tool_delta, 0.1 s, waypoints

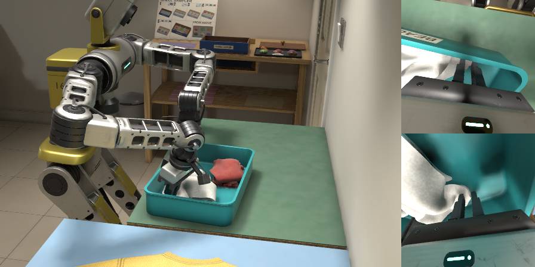R -69 653 1170, -25 94 23, -52 7 -85, 16. L -24 655 1356, -1 100 -6, 26 6 96, 15. Base. Camera 1473, 1 37 93, 100 -2 0

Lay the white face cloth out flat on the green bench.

R501496505499500500493 L500496505500500499492 B500500500
